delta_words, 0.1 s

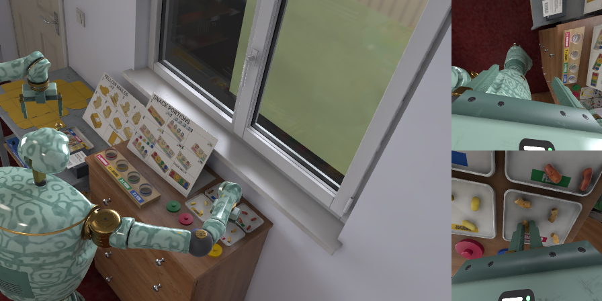R 212 1438 1174, 0 100 0, 92 0 -40, 12. L -516 1073 1322, 0 100 0, 95 0 32, 110. Base. Camera 2404, 10 65 75, 99 -16 0

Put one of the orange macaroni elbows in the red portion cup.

R up 5 tipaway 0 close 3 L right 0
